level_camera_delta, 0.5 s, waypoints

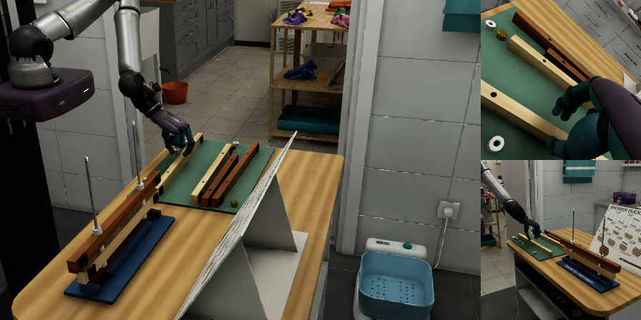R -185 628 1353, 5 100 -1, 97 -5 -24, 28, tips 15 25 124, 24 68 125, 7 69 125, -10 40 66, -22 39 60. Base. Camera 689, 0 44 90, 100 0 0

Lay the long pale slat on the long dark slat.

R500527498500500500501t500500500i500500500m500500500r500500499l500500500 B500500500
